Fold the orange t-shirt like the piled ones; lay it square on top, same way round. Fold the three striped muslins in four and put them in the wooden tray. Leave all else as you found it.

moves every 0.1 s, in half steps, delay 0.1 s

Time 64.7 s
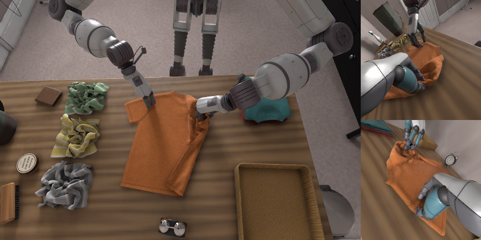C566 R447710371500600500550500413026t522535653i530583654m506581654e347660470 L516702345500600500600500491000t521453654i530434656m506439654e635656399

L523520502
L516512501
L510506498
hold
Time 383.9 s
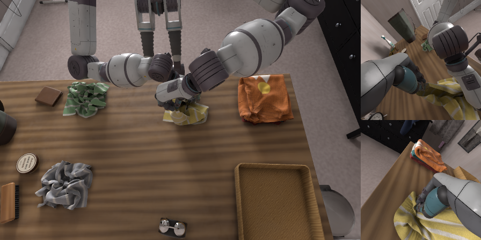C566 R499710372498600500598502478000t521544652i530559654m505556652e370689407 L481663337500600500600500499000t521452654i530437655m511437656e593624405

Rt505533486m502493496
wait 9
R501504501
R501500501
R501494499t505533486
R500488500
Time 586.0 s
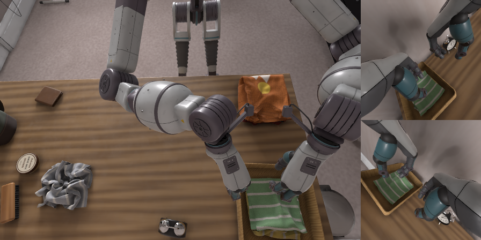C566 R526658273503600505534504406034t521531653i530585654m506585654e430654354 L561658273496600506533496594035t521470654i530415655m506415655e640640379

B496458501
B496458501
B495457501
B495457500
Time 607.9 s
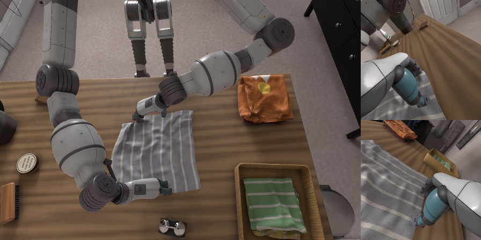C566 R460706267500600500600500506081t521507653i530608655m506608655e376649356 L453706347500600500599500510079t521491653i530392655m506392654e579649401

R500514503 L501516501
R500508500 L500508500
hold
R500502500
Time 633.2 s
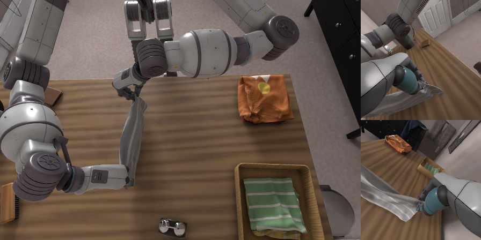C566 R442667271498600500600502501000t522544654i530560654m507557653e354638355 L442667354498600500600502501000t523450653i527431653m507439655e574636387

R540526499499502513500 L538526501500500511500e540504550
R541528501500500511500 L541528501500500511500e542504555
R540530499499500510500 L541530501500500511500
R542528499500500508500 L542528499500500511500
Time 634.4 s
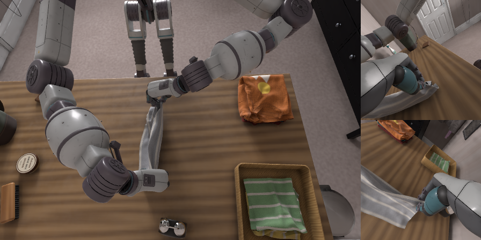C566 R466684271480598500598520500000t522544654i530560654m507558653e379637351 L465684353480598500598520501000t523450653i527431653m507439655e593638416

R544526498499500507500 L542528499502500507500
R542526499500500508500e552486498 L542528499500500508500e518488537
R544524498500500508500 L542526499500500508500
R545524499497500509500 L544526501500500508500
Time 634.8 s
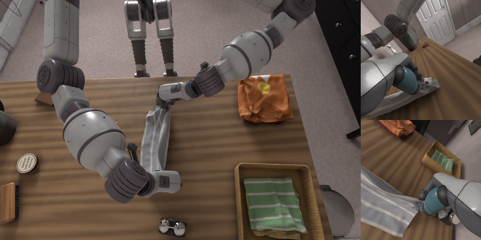C566 R473689271475597500597525500000t522544654i530560654m507558653e389636350 L472688353475597500597525500000t523450653i527431653m507439655e597637424

R545530502497500509500e554488499 L544528501500500508500
R542528499499500510500e557476499 L545528499500500508500
R541524498500500508500e567480503 L544526501500500508500
R544524498500500508500 L544528501500500508500
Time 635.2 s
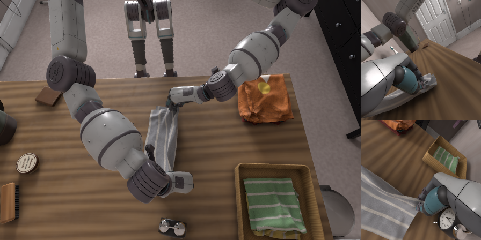C566 R481694271469595500595531500000t522544654i530560654m507558653e401632350 L481694353469595500595531501000t523449653i527431653m507439655e600635430

R544528501500500508500 L542528502500500508500
R542528499499500510500 L544528501500500508500
R540526499499500510500 L538526501500500508500
R538522498497500509500 L534524500500500508500
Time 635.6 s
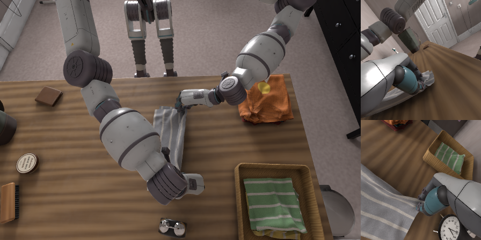C566 R490700270463593501593537500000t522544654i531560654m507558653e417629353 L491700353463593500593537500000t523449653i527431653m507439655e602635436

R531516497499500507500 L527520501499500507500
R520512500e605460538 L521514501
R511506503499498504500e563472527
Re519492510 L503502500
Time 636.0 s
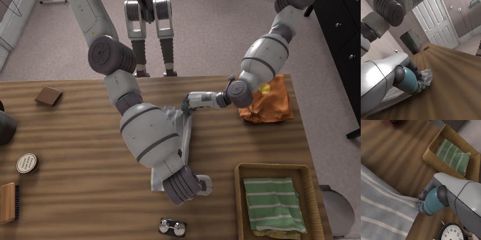C566 R497704270459591501591541500000t522544654i531561654m507558653e439622360 L496704353458591500591542500000t523449652i527431653m507439655e602636439

hold
hold
L501500501501500501500
hold
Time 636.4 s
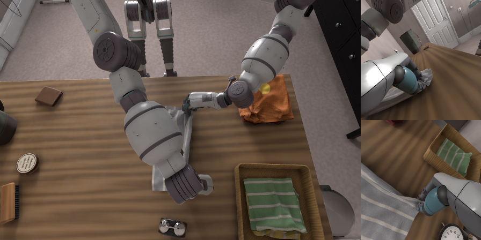C566 R496704270458591500591542500000t522544654i531561654m507558653e442621361 L496704353458591500591542500000t523449652i527431653m507439655e602636439

hold
L499500499
R499500499
hold
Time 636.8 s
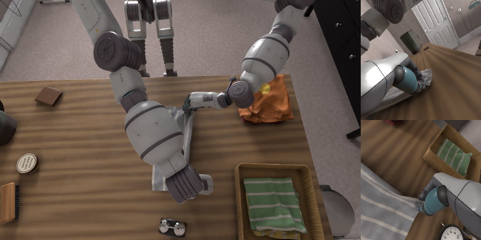C566 R497704271457590500590543500000t522544654i531561654m507558653e442621361 L497704353458591500591542500000t523449652i527431653m507439655e602636439

L499500499
hold
hold
hold
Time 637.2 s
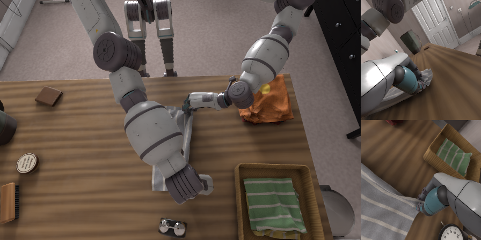C566 R497704270457591500591543500000t522544654i531561654m507558653e442621361 L496704353458591500591542500000t523449652i527431653m507439655e602636439

Rt504535485i498480491m500494496 Lt502472487i502516493m500510494
Rt502514494i499500499m499509500 Lt500492495i502501498m499494498
Rt500490499i500520501m499527503 Lt498516500i501485501m499482500
Rt500481500i500525501m499530503 Lt497526501i500479501m499478500
Rt500478501i500527498m500519500 Lt498527502i500481502m500482500
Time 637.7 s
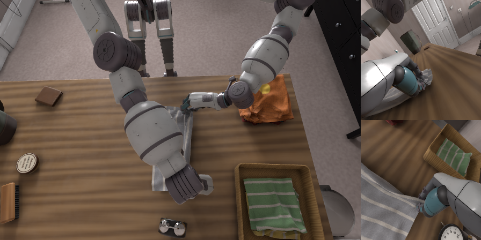C566 R497704270457590500590543500011t522542652i530570656m506576655e442621361 L496704353458591500591542500011t523456651i529423653m506427654e602636439

Rt500488501i500515499m500509499 Lt499513501i500491501m500487500
Rt500497500 Li500498500
hold
hold
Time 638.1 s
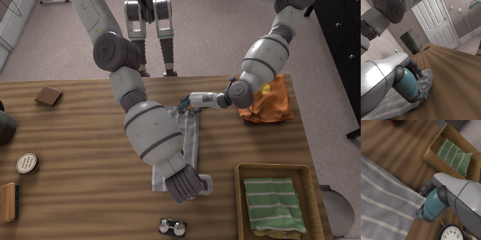C566 R497704270457590500590543500045t521525653i530591655m506590655e442621361 L496704353458591500591542500045t521475653i530410654m506410654e602636439

Ri500499500
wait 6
L503500500
R501500501 L511498500
R504500501 L514496500499500499500
hold
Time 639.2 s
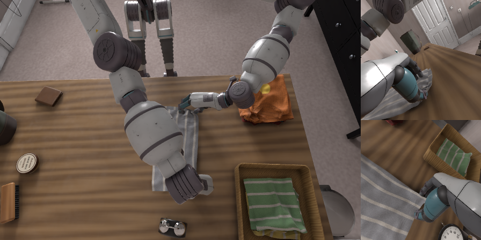C566 R497704271457590500590543500044t521526653i530590655m506590655e442621361 L498704353458591500591542500045t521475653i530410654m506410654e602636439

L503500500
hold
R499500499
hold
hold
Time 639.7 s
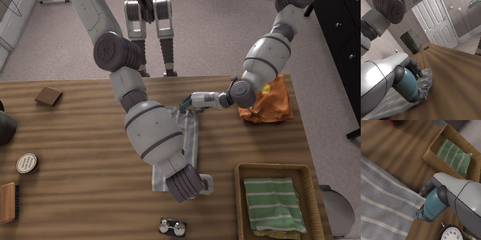C566 R497704271457591500591543500044t521526653i530590655m506590655e442621361 L498704353458591500591542500045t521475653i530410654m506410654e603635440

L501500501
hold
L501500501
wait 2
R501492499500502494500t500497500i500503500m500503500e450526477 L503490500500498497500t500503500i500497500m500497500
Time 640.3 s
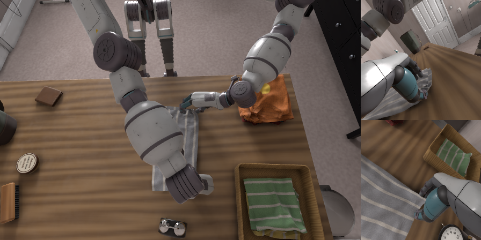C566 R497704271457591500591543500044t521526653i530590655m506590655e442621361 L499704353458591500591542500045t521475653i530410654m506410654e603635440

R499482501500504489500t500493500i500507500m500507500e395550459 L506478500501498493500t500507500i500493500m500493500
R487470502500506483500t500490500i500510500m500509500e362556455 L506464497501496487500t500510500i500491500m500490500
R483462506500508477500t500489500i500511500m500510500e365540461 L504458493501492482500t500511500i500490500m500489500
R478460512500514477500t500490500i500509500m500509500e364530468 L508458486501484482500t500509500i500491500m500491500
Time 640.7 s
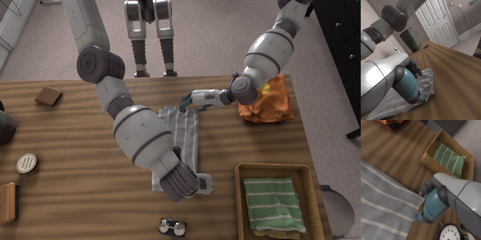C566 R497701271463593500593537498057t521519653i530597655m506597655e426628355 L500700353462593500593538502058t521481653i530403654m506403654e604632440

R473464522500520480500e362524478 L510466479504478484500
R468476530500526483500e370528485 L507478473505474489500
R465482530500528486500i500501500e383528495 L504480470504472490500
R465486530501530487500e395528502 L502484469504470490500
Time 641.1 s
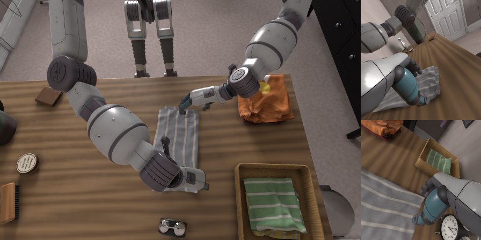C566 R493694274475597502596525486075t521510653i530605655m506606655e400634350 L502693349473596498595527515075t521490653i530394654m506394654e605626440

R466484529500530489500 L502484469504470490500
R467484532500530489500 L502484469501472490500
R465484530498530490500 L502484469501472490500
R465484530498530490500 L502484469504470490500
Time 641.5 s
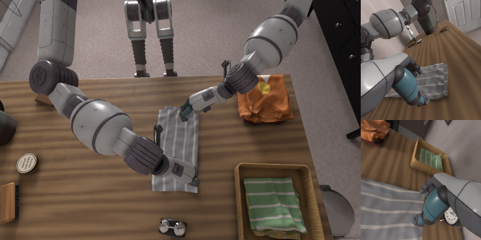C566 R486690281485599506592516464076t521509653i530606655m506606655e380639351 L503690342481598495591519537075t521490653i530394654m506394654e606624439

R468484530498530490500e432532521 L502484469504470490500
R469490532498530490500 L501488467503470491500
R471496536498530490500 L500496466503470491500
R475504540498530493500 L497504463504470493500
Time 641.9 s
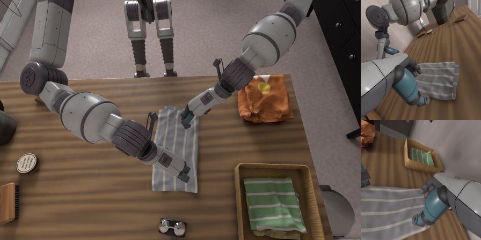C566 R480687286492599506584510447076t521509653i530606655m506606655e366645355 L503687336488599495583513554075t521490653i530394654m506394654e605624437

R479514544497530494500 L494512463504470496500
R484518545497530497500 L492518462503470497500
R484520548497530497500 L494520460503470497500e485520472
R485520550497530497500 L491520461503470497500
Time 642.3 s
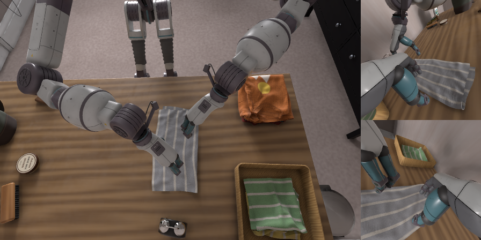C566 R476690296498600505569505428076t521509653i530606655m506606655e356651360 L502690328492600497569508572075t521490653i530394654m506394654e603627432

R482522550497532497500 L494520460504468496500
R484522548497532497500 L491520461504468496500
R482520547497530497500 L491518461503470497500
R485518544497528497500 L492518465503472497500
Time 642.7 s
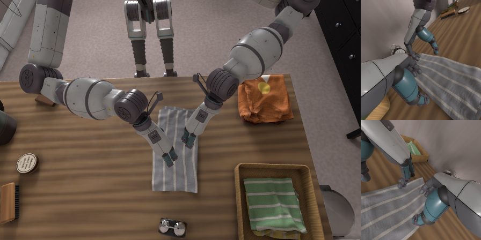C566 R472694305502600503552501415076t521509653i530606655m506606655e351658366 L501693320494600499552504585075t521490653i530394654m506394654e599633426

R486514540497524497500 L494516469503476497500
R491512533497520497500e492518514 L494512475503480497500
R493510524499514499500 L495510482501486499500
R496506513 L498506490501492499500
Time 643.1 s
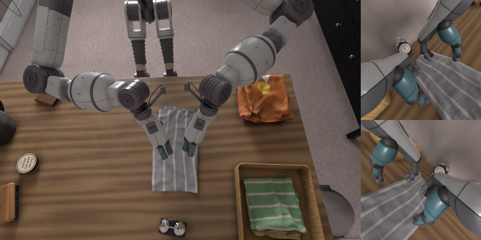C566 R470697313504600500537498407076t521509653i530606655m506606655e348664370 L499696314496600501537501593075t521490653i530394654m506394654e595638420

hold
hold
hold
R500504500 L500504500
R500510500 L499510499
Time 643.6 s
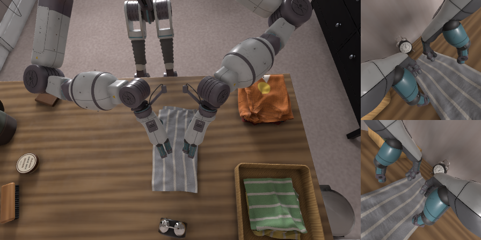C566 R470697314504600500536498407076t521509653i530606655m506606655e348664371 L499697314496600501535501594075t521490653i530394654m506394654e594639419

R500516500 L500516497499500499500
R500520500 L500522497
R501524501 L499526496
R500528503 L497528497
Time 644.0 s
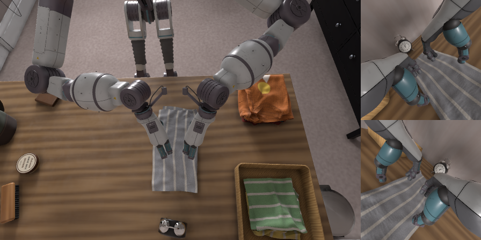C566 R470700314504600500536499407076t521509653i530606655m506606655e348665372 L499700313497600500535501594075t521490653i530394654m506394654e593641419

R500530503 L499528496e497506497
R499528501 L500528497
R500526500 L500526497
R500522500501502501500 L499524499
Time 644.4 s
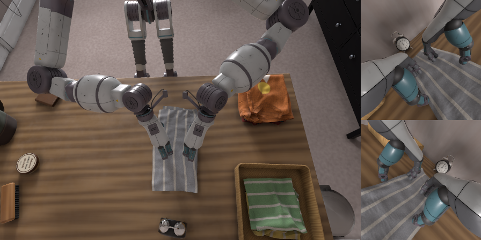C566 R470706314504600500536499407076t521509653i530606655m506606655e348668373 L499706312496600500535501594075t521490653i530394654m506394654e593642418

R500520500 L500518500
R500514500500500500500 L500512500
L501508501499500499500
L500504500
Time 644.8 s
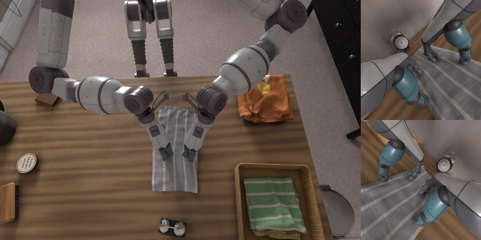C566 R470709314504600501536499407076t521509653i530606655m506606655e348670374 L499709312496600500535501593075t521490653i530394654m506394654e592644418

hold
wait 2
R500502500
R500504500 L500504500
R500506500 L500506500
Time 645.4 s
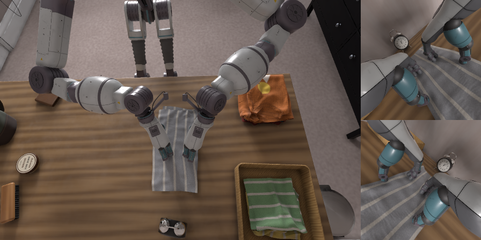C566 R470710314504600500536499407076t521509653i530606655m506606655e348670375 L499709312497600500535501593075t521490653i530394654m506394654e592644418

R500508500 L500508500
L500508500
Rt500501500
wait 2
Rm500501499
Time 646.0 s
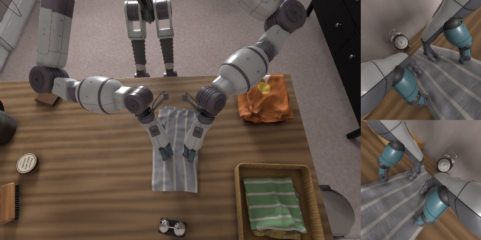C566 R470710314504600501536499407076t521510653i530606655m506607654e348670375 L499710312497600499535502593075t521490653i530394654m506394654e592645418

Lt501501500
Lm500499501
Rt501500500
Rm500499501
hold
Rt500503500i500497500m500497501 Lt500496500i500504500m500503500
R501508499500500500500t500505500i500495500m500495500 Lt500495500i500506500m500505500
R500508497501500501500i500495500m500495500 Lt500495500i500506500
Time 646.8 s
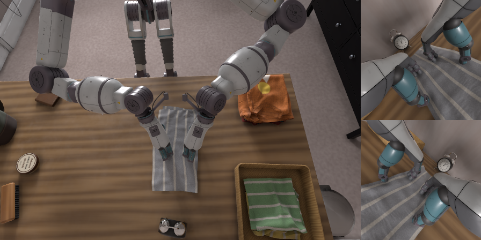C566 R470710314504600501536499407075t521510653i530604655m506605655e348670375 L499710312497600499535502593074t521490653i530396654m506395654e592645418

R500508494t500505500i500495500m500495500 L501506496t500495500i500505500m500505500
R498506493t500505500i500495500m500495500 L501506493t500495500i500505500m500505500
R498508493t500505500i500495500m500495500 L501508493t500495500i500505500m500505500
R498508493t500505500i500495500m500495500 L500506494t500495500i500505500m500505500
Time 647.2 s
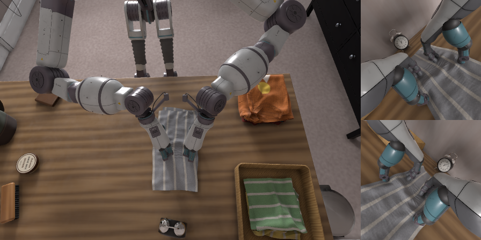C566 R470710313503600501536500407066t521513653i530599655m506601654e349670374 L499710312497600500536501593065t521486653i530403654m506400654e592645418

R498508493t500505500i500495500m500495500 L500506494t500495500i500505500m500505500
R498508493i500495500m500495500 L501508493t500495500i500504500m500505500
R498508493t500505500i500495500m499495500 L501508493t500495500i500504500m500505500
R498508493t500505500i500495500m499495500 L501506493t500495500i500504500m499505500
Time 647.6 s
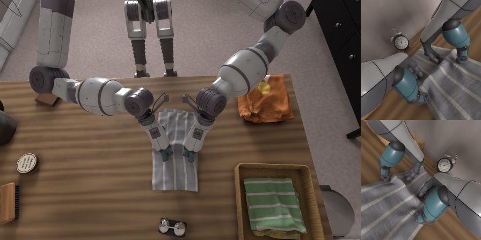C566 R470710312503600501536500407056t521517653i530593655m506595654e349670374 L499710310497600500536501593055t521483653i530409654m506406654e591645417

R497508492t500505500i500495500m499495500 L501508493t500495500i500504500m499505500
R497510492t500505500i500494500m500495500 L501508493499500501500t500495500i500504500m500505500
R497508492t500505500i500494500m500495500 L503506491t500495500i500504500m500505500
R498508493t500505500i500494500m500495500 L503508491t500495500i500504500m500505500
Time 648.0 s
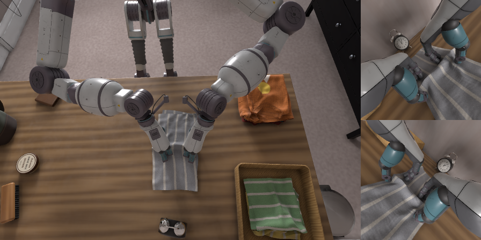C566 R470710311503600501536500407047t521521653i530587655m506590654e350669374 L499710309496600499536502593046t521479653i530414654m506411654e591645417

R498510493t500505500i500494500m500495500 L501508490t500495500i500504500m500505500
R498510493t500505500i500494500m500495500 L501506493t500494500i500504500m500504500
R498510493t500506500i500493500m500495500 L501506493t500494500i500504500m500504500
R498508493t500506500i500493500m500495500 L501506493t500494500i500504500m500504500
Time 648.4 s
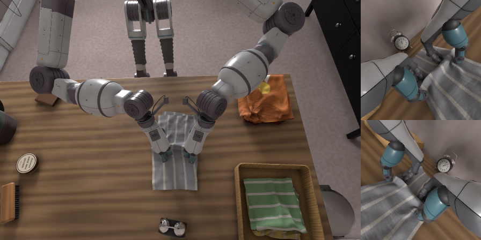C566 R470709310503600501536500407037t521525654i530580655m506584654e350669373 L499710308496600500536502593036t521475653i530419654m506417654e590646416

R498510493t500507500i500493500m500495500 L500506492t500494500i500504500m500504500
R500510492t500507500i500492499m500495500 L501506490t500494500i500504500m500504500
R500508492t500507499i500492499m500495500 L500508492t500493499i500504500m500504500
R500508492t500508499i500493499m499495500 L500506492t500493499i500504500m500504500
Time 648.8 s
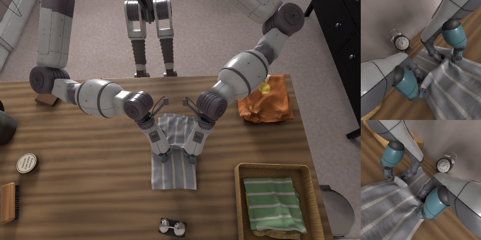C566 R470709309503600502536500407023t522530654i530571655m506577654e350669373 L499710307497600500536502593026t522470654i530424654m506422654e590646415

R500508492i500495500m499495500 L500506492t500494500i500505500m500504500
R498508493t500505500i500495500m500495500 L501506490t500495500i500505500m500504500
R498508493t500505500i500495500m500495500 L501506493t500495500i500505500m500504500
R498508493t500505500i500495499m500495500 L501506493t500494500i500505500m500504500
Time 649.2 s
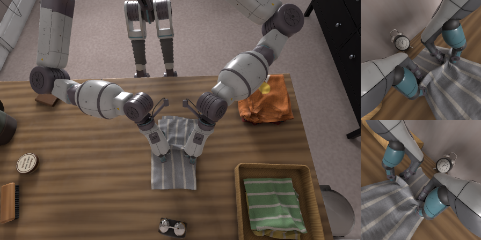C566 R470710307503600501536500407011t522536653i530564655m506571654e351669373 L499710306496600500536502593015t522464653i530430655m506427654e589646414

R500508492t500506500m500495500 L500506492i500505500m500504500
R500510492t500502500m500495500 L500508492t499494500i500506500m500504500
R498510490m500494500 L500508492t499494500i500506499m500505500
R498508493m500494499 Lt500498499m500505500
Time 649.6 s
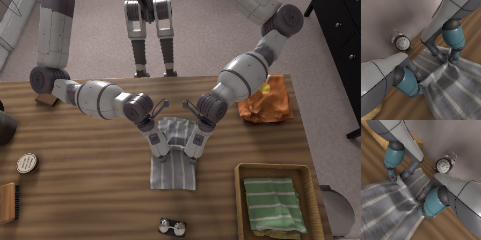C566 R470709306503600501536500407006t522537654i530562655m506566655e351668372 L499710304496600499536502593006t522460654i530435656m506432654e589646414

Rt500512497i499496498m500498498 L500508494t500499499i500505499m500505500
Rt501527492i498486494m501494496 Lm500505500
Rt503539485i498479490m501490494 Lt501483496i499509497m500503498
Rt504539484i499476488m501489494 Lt503469489i499517492m500506495
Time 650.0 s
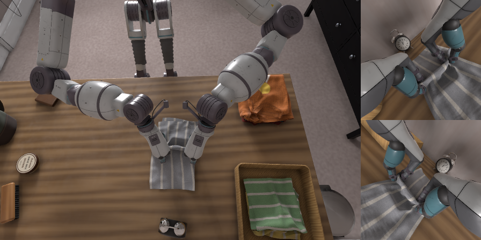C566 R470710306503600502536500407001t522541653i529561654m506563654e351668372 L499710304496600499536502593002t522461654i530438655m506438655e588647413

Ri499475488 Lt504459483i498524488m501509494
hold
Rt504539483m501489494
R499508499t504540483m501489495 Lm500509495
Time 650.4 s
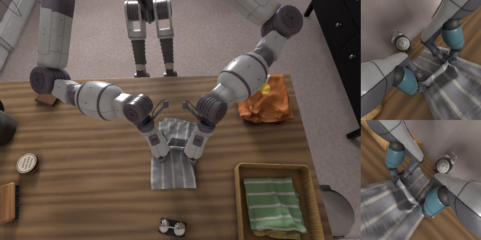C566 R470709306503600501536500407000t522541654i530561654m506562653e351668372 L499710304496600499536502593000t521454653i532437655m507439653e588647413

Li496526487
hold
Rm502489494
hold
R499502499 L503500500
R499496499t504541482 L503492500501500499500
R499484499 L501480499
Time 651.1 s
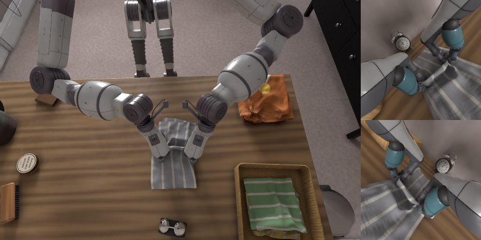C566 R470709306503600501536500407000t523541654i530561655m504560653e351668372 L499709304496600499536502593000t521454653i531437655m506439653e588647414

R500470500 L499468499
R500458500 L499458501501500499500
R500454503 L499454501
R500452503e498478487 L499452501503500500500
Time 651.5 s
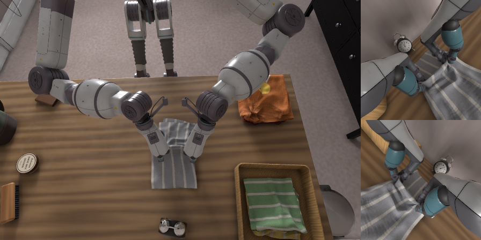C566 R470703305503600501536500407000t523542654i530562655m504560653e351667371 L499703304497600500535501593000t521454653i531437655m506439653e589645413

R501454504e497478486 L499452504
R500452503499500501500e500478486 L499450504
R500454506e500482489 L499452507
R500450506e500480489 L500452506
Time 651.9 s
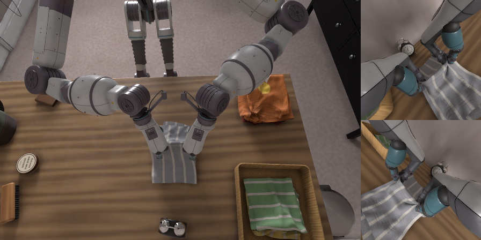C566 R470694306503600501536499407000t523542654i530562655m504560653e351663369 L498693305497600501536500593000t521454653i531437655m506439653e590641412

R500452506e501480487 L499452507
R500452506e501482487 L499452507
R500452506e501480487 L499452507
R500452506e501480487 L499454510
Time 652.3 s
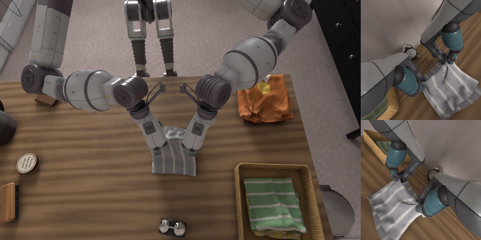C566 R470684307503600500536499407000t523542654i530562655m504560653e351659366 L498683306497600501536500593000t521454653i531437655m506439653e591637412

R502452507e501480487 L499452510
R500454511e503482489 L499452510
R499454513e501482490 L499452513
R499454516e501482490 L499454516
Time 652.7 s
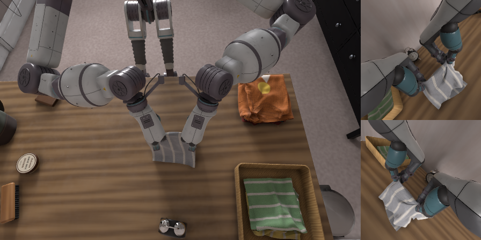C566 R470674309503600500536499407000t523542654i530562655m504560653e352655364 L498674308497600501536500593000t521454653i531437655m506439653e592634411

R502456518e503482489 L500456520
R502456521e503482489 L499458521
R499456521e501482490 L500456523
R500456523e501482490 L500456523
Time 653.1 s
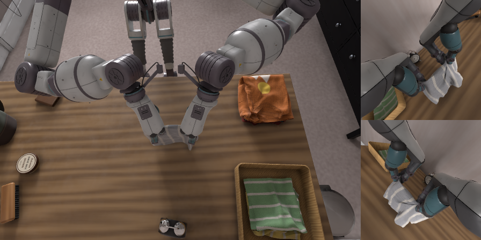C566 R470665313503600500536499407000t523542654i530562655m504560653e352651362 L498665312497600501536500593000t521454653i531437655m506439653e594630412

R500460523 L499456524
R500462523 L499460521
R500462520 L499462518
R500470514 L500470514
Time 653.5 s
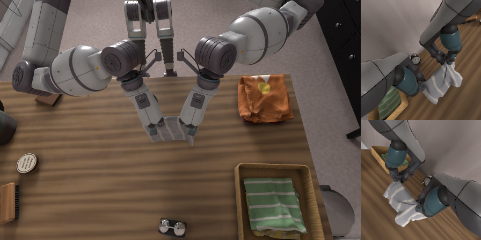C566 R470658317503600500536499407000t523542654i530562655m504560653e353648360 L498657316497600501536500593000t521454653i531437655m506439653e596627413

R500478511 L500478511
R500488508 L500488508
hold
hold
